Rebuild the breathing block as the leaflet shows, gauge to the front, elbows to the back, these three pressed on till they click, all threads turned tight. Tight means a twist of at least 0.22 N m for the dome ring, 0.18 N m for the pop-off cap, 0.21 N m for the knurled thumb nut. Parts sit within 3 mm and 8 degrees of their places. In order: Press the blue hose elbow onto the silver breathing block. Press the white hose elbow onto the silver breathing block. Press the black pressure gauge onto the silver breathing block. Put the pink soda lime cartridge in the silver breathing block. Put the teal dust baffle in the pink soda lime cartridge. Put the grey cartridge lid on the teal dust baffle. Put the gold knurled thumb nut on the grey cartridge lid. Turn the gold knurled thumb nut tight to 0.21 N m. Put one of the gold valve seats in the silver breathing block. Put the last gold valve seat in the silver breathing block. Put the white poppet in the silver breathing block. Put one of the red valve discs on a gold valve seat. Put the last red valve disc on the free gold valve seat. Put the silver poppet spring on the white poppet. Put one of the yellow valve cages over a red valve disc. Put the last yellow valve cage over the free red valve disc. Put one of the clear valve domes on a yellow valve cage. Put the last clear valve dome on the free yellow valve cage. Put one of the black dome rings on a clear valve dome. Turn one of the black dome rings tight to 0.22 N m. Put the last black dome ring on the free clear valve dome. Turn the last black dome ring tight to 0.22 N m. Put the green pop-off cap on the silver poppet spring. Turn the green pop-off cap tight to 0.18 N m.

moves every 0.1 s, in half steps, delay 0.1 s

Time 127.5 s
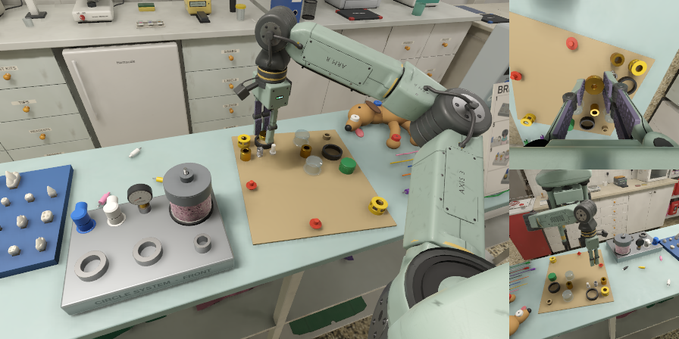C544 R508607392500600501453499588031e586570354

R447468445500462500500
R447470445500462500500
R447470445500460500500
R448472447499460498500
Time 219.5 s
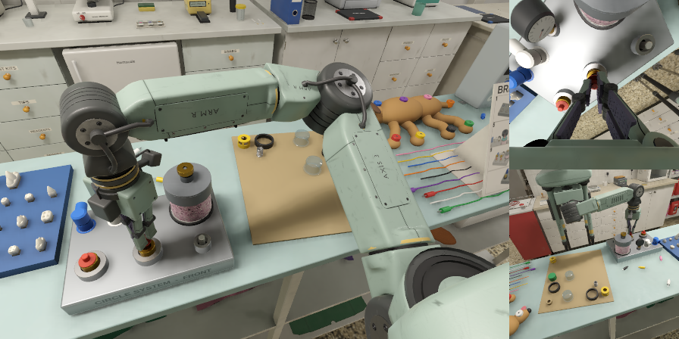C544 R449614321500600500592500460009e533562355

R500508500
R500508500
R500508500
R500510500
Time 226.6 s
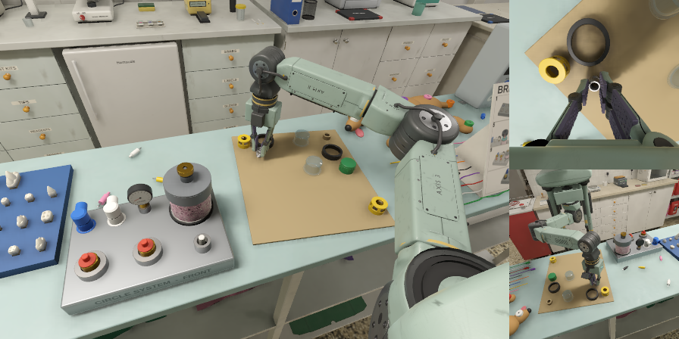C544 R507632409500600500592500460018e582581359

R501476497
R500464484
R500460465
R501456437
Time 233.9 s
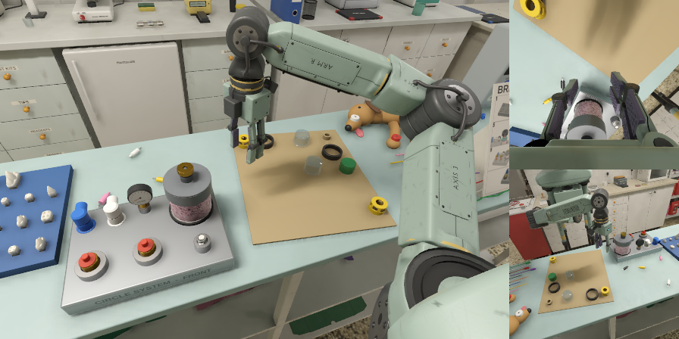C544 R496605376500600499570499428054e581566355

R507540607502522499500
R501542608502522499500
R494544605503522501500
R493548603503522501500
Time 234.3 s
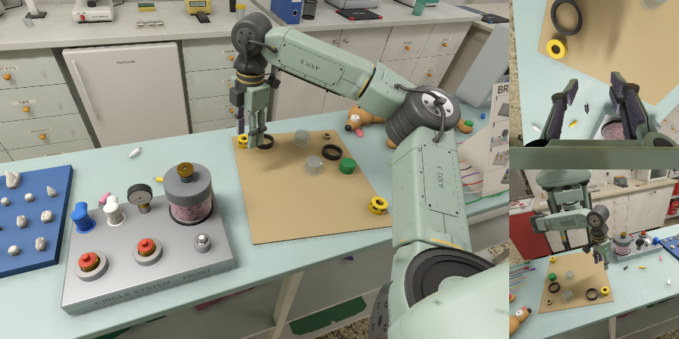C544 R498613399500600499557499418054e577572358

R489552597503518501500
R486552584503516501500
R488544555503510501500
R492532530503506501500
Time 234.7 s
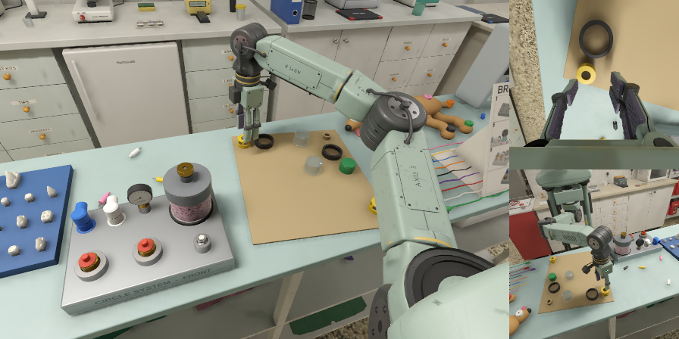C544 R496623418500600499546499411054e566577362

R493518511
hold
R497500499502500499500
R500498500
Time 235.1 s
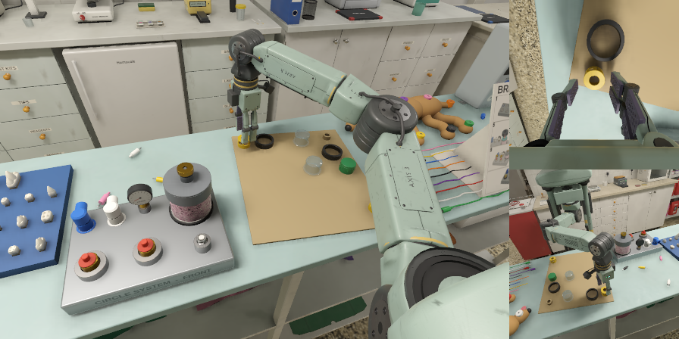C544 R495627420500600500545500411054e564579363

hold
R500500500
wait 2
R500508500
R500516500
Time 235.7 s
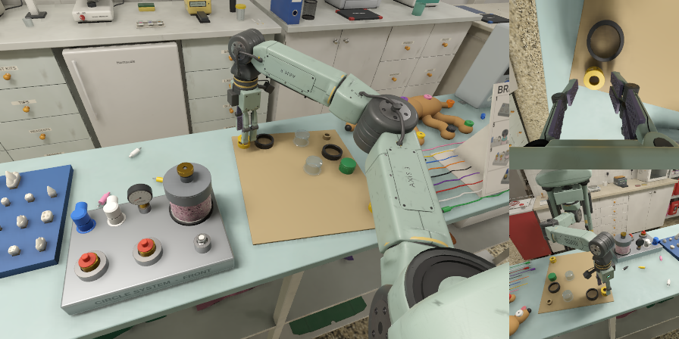C544 R495626420500600500545500411054e564579363

R500528500
R500534500
R500530500
R500522500
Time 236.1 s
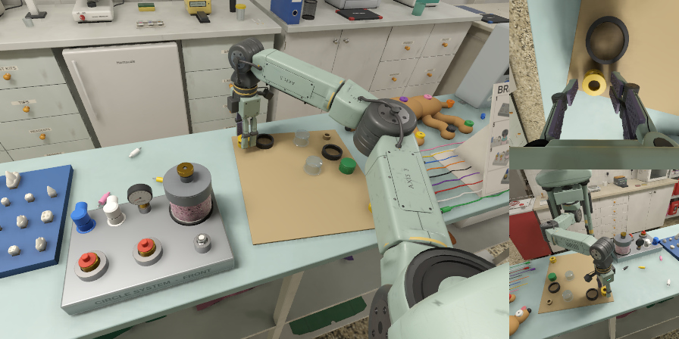C544 R495632420500600500545500411054e564581363

R500510500
hold
hold
R500500500500500500483
hold
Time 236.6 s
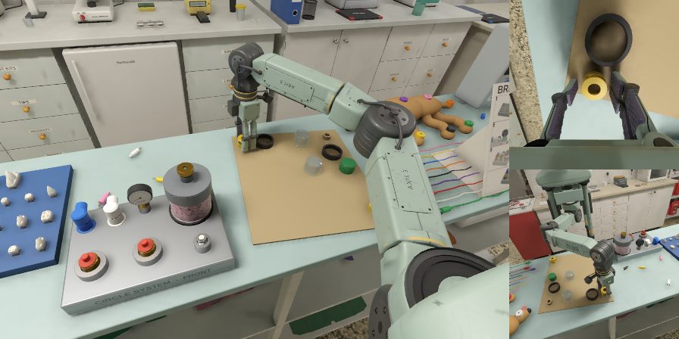C544 R495634420500600500545500411054e565583363

hold
hold
hold
hold
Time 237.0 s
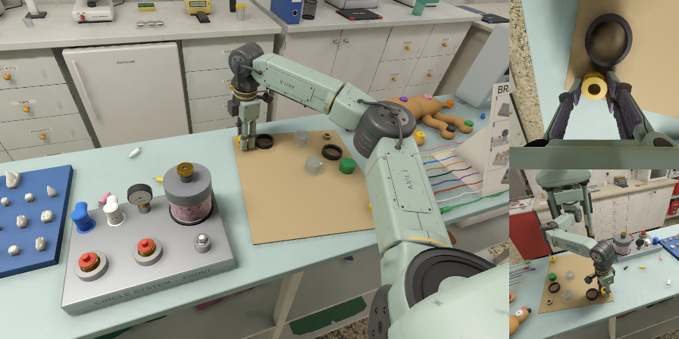C544 R495635420500600500545500410039e565583363

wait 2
R500486500
R498470497
R488444488500498500500
R477428476500494500500
R463422457500490500500
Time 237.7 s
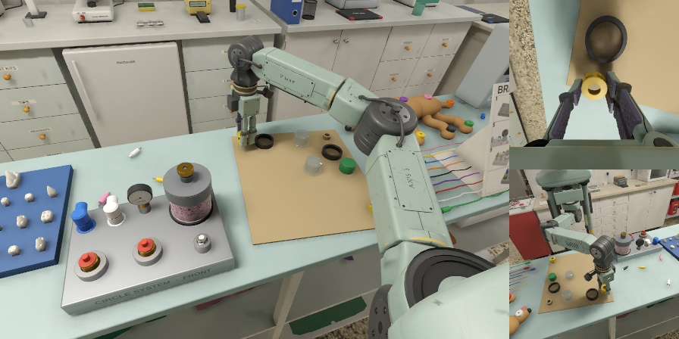C544 R495629419500600500545500411039e564580363

R450428441500488500500
R443440434500486500500
R439446427500486500500e472478495
R439454422500486500500
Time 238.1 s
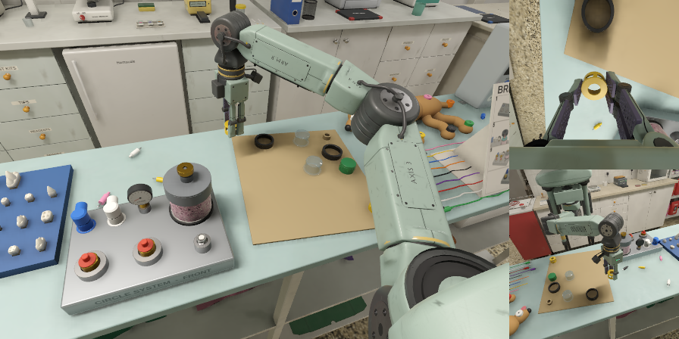C544 R485613408500600500552500415039e560572361

R437458419498484501500
R436462417497482499500
R437468416499484498500
R437472412500484500500
